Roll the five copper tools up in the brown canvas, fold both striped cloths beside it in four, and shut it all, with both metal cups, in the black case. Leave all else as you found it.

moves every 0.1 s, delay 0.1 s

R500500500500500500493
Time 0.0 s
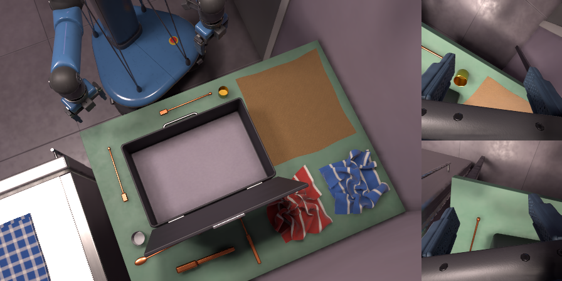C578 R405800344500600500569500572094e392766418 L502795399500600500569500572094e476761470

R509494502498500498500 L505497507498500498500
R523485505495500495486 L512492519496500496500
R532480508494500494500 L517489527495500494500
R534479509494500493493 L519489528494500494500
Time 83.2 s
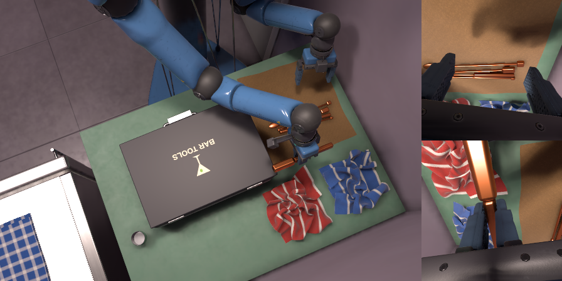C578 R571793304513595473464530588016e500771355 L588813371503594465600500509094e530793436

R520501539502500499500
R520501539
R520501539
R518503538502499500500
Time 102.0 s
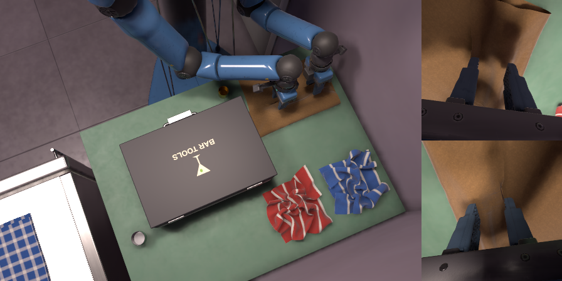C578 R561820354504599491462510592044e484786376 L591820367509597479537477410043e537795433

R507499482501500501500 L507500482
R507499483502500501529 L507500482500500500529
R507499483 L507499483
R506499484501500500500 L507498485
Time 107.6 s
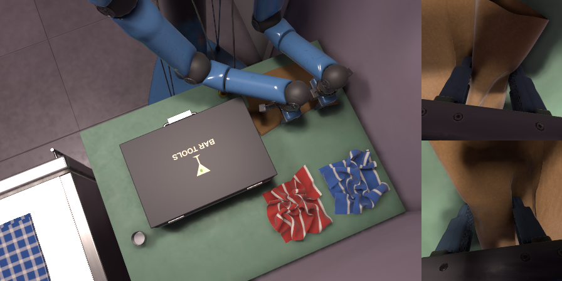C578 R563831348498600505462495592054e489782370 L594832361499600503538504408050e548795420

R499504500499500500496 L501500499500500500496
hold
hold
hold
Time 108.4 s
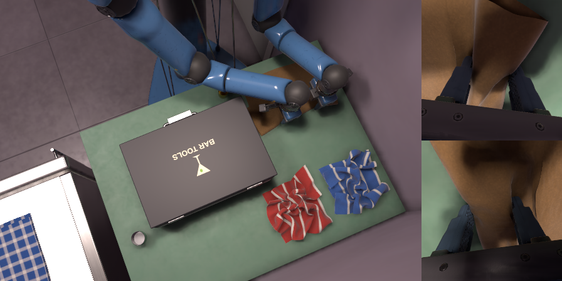C578 R564831348498600504462495592053e489782370 L594832360499600504538504407049e548795420

hold
hold
hold
hold
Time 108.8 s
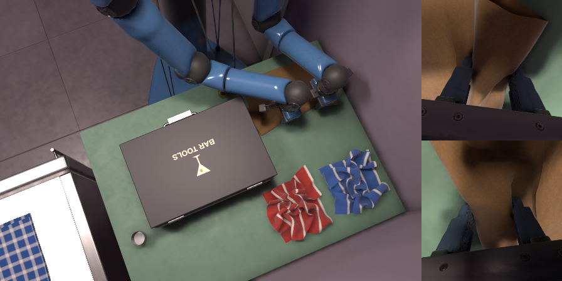C578 R564831348498600504462495592053e489782370 L594832360499600503538504407049e548795420

hold
R499504501500500500506
hold
hold
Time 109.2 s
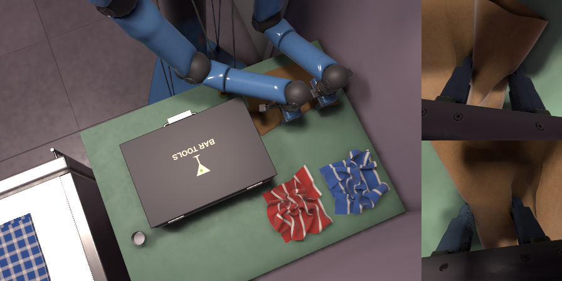C578 R564831348498600504462495592053e489782370 L594832360499600504538504407049e548795420

hold
hold
hold
hold
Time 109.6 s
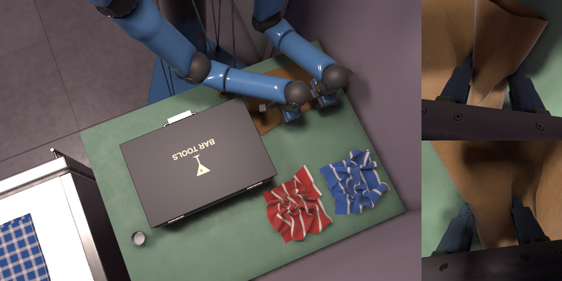C578 R564831348498600504462495592052e489782370 L594832360499600504538504407049e548795420

hold
hold
hold
R501500499500500500496 L500500500500500500496
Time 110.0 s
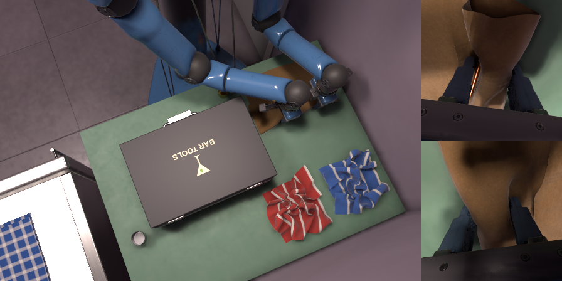C578 R563831348498600504462495592049e489782370 L594832360499600503538503408046e548795420

L500500500
hold
L500500500500500500496
hold
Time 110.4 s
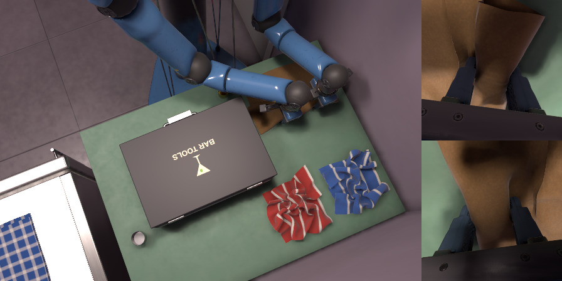C578 R564831347498600504462495592045e490782370 L594832360499600503538503408039e548795420

R499500501500500500496 L500500500500500500496
L500500500
R500500500500500500496
hold
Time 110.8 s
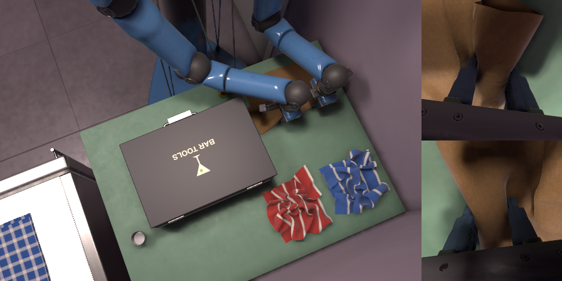C578 R564831347498600504461495592040e489782370 L594832360499600503538503407038e548795420

L500500500500500500506
hold
R500500500500500500496
hold
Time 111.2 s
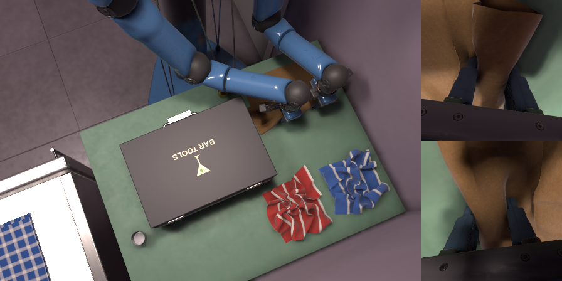C578 R564831347498600504461495592040e489782370 L594832360499600503537503407038e548795420

hold
hold
hold
hold
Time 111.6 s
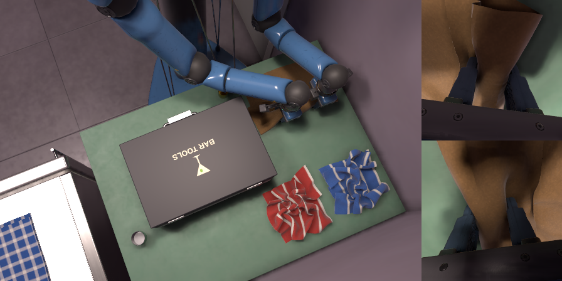C578 R564831347498600504461495592040e490782370 L594832360499600503537503407038e548795420

hold
hold
hold
hold
